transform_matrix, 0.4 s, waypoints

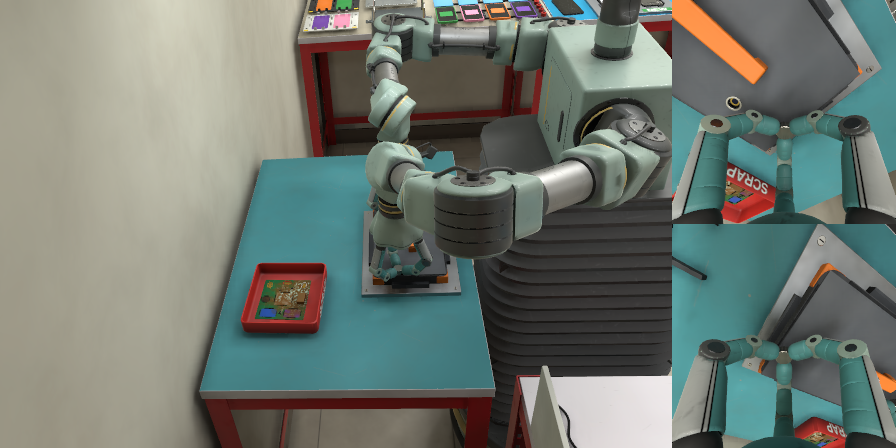R 411 14 33, 0 0 -100, -1 100 0, 13, tips 0 -15 131, 12 7 131, -13 7 131. L 410 206 33, 0 0 -100, -96 28 0, 13, tips 0 15 132, 13 -6 131, -12 -7 132. Base. Camera 403 1055 825, 10 -78 -62, -99 -6 -9
right matrix: -1.000 -0.014 -0.004 0.411 -0.014 1.000 -0.001 0.014 0.004 -0.001 -1.000 0.033; gripper: 0.013; thumb: 0.000 -0.015 0.131; index: 0.012 0.007 0.131; middle: -0.013 0.007 0.131
left matrix: -0.276 -0.961 -0.002 0.410 -0.961 0.276 -0.005 0.206 0.005 0.001 -1.000 0.033; gripper: 0.013; thumb: 0.000 0.015 0.132; index: 0.013 -0.006 0.131; middle: -0.012 -0.007 0.132
base: 0.000 0.000 0.000

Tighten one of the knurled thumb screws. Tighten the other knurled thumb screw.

right matrix: -0.990 -0.140 -0.004 0.411 -0.140 0.990 -0.002 0.014 0.004 -0.002 -1.000 0.034; gripper: 0.019; thumb: 0.000 -0.018 0.131; index: 0.015 0.008 0.131; middle: -0.015 0.009 0.131
left matrix: -0.152 -0.988 -0.002 0.409 -0.988 0.152 -0.006 0.205 0.006 0.001 -1.000 0.034; gripper: 0.020; thumb: 0.000 0.019 0.131; index: 0.016 -0.008 0.131; middle: -0.015 -0.008 0.131
